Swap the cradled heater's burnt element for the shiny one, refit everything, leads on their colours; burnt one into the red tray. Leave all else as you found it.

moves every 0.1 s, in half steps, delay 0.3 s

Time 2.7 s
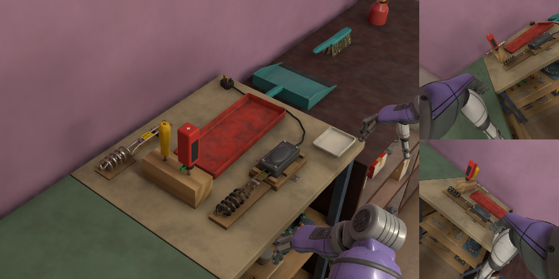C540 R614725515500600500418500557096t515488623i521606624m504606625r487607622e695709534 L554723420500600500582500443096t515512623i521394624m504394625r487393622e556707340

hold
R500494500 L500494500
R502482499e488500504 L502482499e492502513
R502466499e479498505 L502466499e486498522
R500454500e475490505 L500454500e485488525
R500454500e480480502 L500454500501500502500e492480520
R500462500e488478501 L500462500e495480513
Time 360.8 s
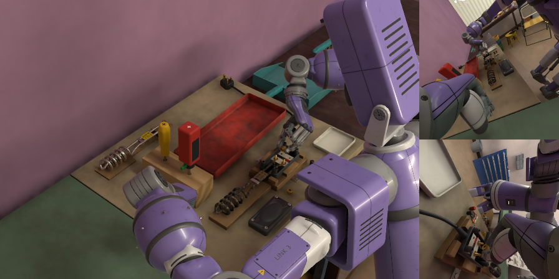C540 R558751544446572457562500422004t515532625i516558626m507544567r490542560e637708574 L490736457500600500451500413000t521456580i517454624m506456575r490460566e512693375

R507486483519490482500
R508492480522488480500e472468502
R507496478524488479500e467466501
R507496478523488477500e463470499
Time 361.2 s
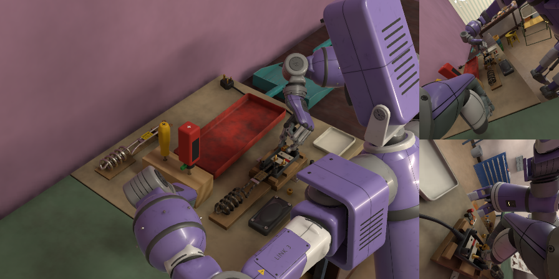C540 R559750542452578460565501424004t515532625i516558626m507544567r490542560e636706574 L490736457500600500451500413000t521456580i517454624m506456575r490460566e512693375

R509496477523488477500e459474497
R509496477523488477500e455474495
R508498480523486477500e454474493
R507498478523486477500
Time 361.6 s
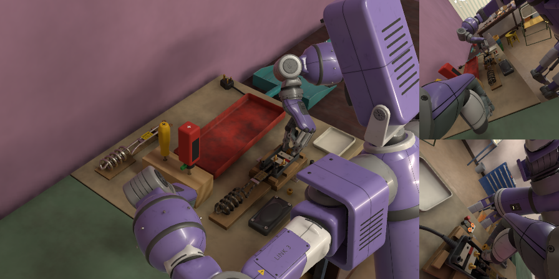C540 R561749538469591472572503430004t515532625i516558626m507544567r490542560e629699574 L490736457500600500451500413000t521456580i517454624m506456575r490460566e512693375

R509498477523488477500
R509498477524488479500
R509500477524488479500
R507502478524488479500
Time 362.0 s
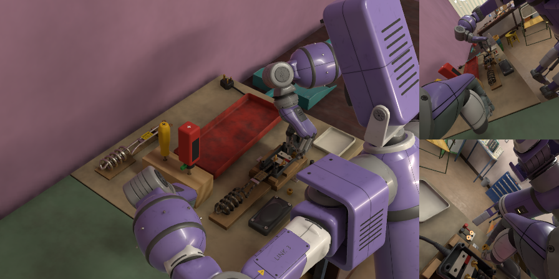C540 R564749534487598487579502438004t515532625i516558626m507544567r490542560e619694572 L490736457500600500451500413000t521456580i517454624m506456575r490460566e512693375

R507506478527490479500e445482477
R507508478528490481500e446480474
R508510480527490483500e450482474
R508512480529490482500e449492472
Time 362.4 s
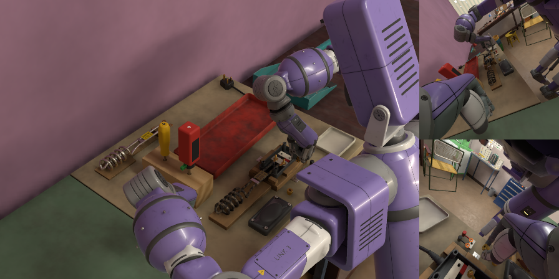C540 R566749530503600505584500446004t515532625i516558626m507544567r490542560e608690569 L490736457500600500451500413000t521456580i517454624m506456575r490460566e512693375

R506512481529490482500e446496467
R506512481527490483500
R507512478529490485500
R508514480527492483500
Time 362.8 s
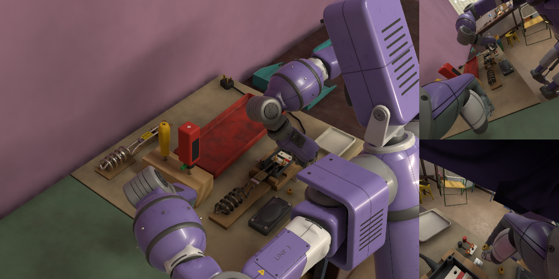C540 R569751527514595528588501452004t515532625i516558626m507544567r490542560e596687562 L490737457500600500451500413000t521456580i517454624m506456575r490460566e512693375

R506512481529492482500
R506512481529490482500e450522456
R508514480527490483500e461534464
R509516482527490483500e463550465
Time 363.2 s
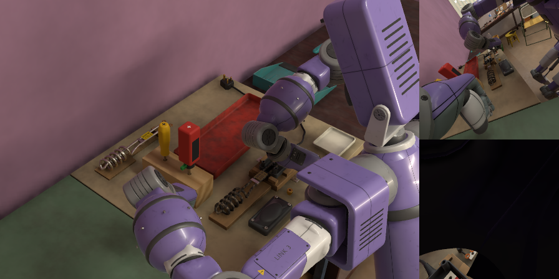C540 R571754523523585548591500458004t515532625i516558626m507544567r490542560e585688554 L490736457500600500451500413000t521456580i517454624m506456575r490460566e512692375

R509522484527492486500e468544464
R507530485524492489500e469536463
R503534491513496494500
R501534497
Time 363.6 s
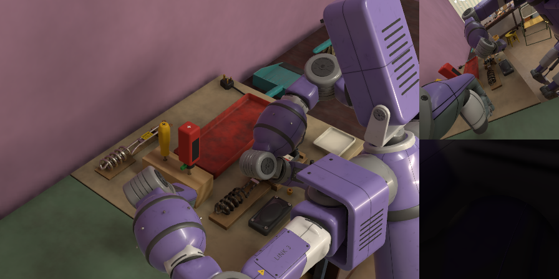C540 R573756520528569567594497465004t515532625i516558626m507544567r490542560e576695546 L490737457500600500451500413000t521456580i517454624m506456575r490460566e512693375

R500524500
R500516500
R500508500
hold
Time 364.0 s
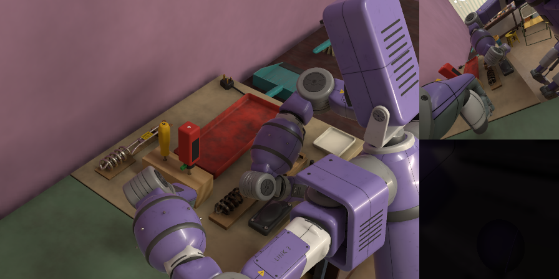C540 R573763519529562573594496467004t515532625i516558626m507544567r490542560e572702540 L490736457500600500451500413000t521456580i517454624m506456575r490460566e512693375

R500500500
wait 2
R500502500
R500506500501500497500
R500508500
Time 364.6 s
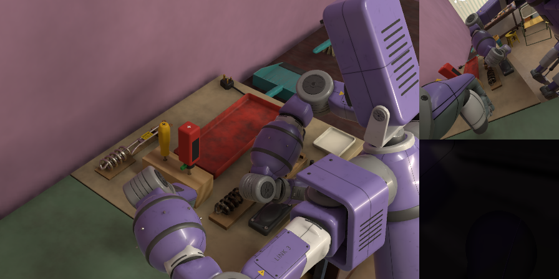C540 R573765519528562573594496467004t515532625i516558626m507544567r490542560e572703540 L490736457500600500451500413000t521456580i517454624m506456575r490460566e512693375

R500506500
hold
R500502500
R500500500
